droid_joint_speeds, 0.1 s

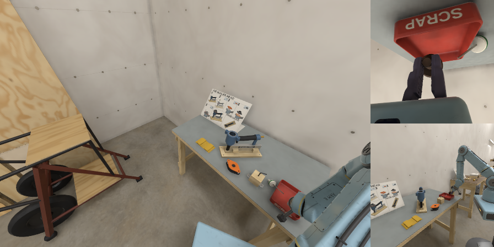R joints 33 42 2 142 12 -40 6, 416 -211 877, 43 -25 -86, 49 87 -1, 13. Torso joints 584. Camera 20 214 1583, 73 27 -63, 34 -94 0

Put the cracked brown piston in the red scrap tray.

[0.04, 0.32, 0.01, -0.12, 0.01, -0.26, 0.09, 0.99, 0.000]
